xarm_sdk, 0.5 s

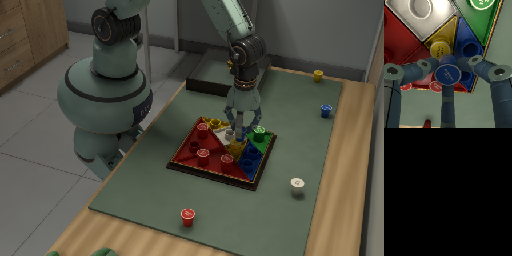R 439 -154 111, 0 0 -100, 91 -41 0, 28, tips 0 -22 146, 19 11 147, -19 11 146. Base. Camera 675 -1141 857, -29 75 -59, 93 37 0
arm.set_servo_cartesian([438.7, -154.2, 111.1, -179.8, -0.1, 65.7])
arm.set_gripper_position(165)
arm.move_thumb(0.0, -22.2, 145.7)
arm.move_index(18.9, 10.7, 146.5)
arm.move_middle(-18.6, 10.7, 145.9)
base.move(0.0, 0.0, 0.0)

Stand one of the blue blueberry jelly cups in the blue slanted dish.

arm.set_servo_cartesian([479.0, -207.0, 85.5, -180.2, 0.2, 65.7])
arm.set_gripper_position(77)
arm.move_thumb(0.0, -16.8, 144.1)
arm.move_index(10.7, 6.2, 143.2)
arm.move_middle(-11.0, 6.6, 142.8)
